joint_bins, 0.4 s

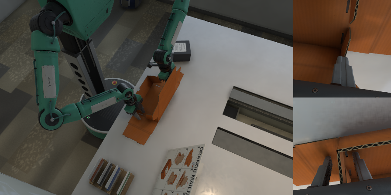R joints 33 48 -73 112 25 -69 68, 493 -223 18, 39 1 -92, -1 100 0, 40. L joints 79 16 -113 96 55 -65 93, 564 11 83, 31 0 -95, 1 100 0, 0. Torso joints 865. Base. Camera 843 -704 1218, -27 43 -86, 87 49 -3

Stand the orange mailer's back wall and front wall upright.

129 125 130 121 120 134 127 93 128 128 128 128 128 128 128 0 128 128 128 128
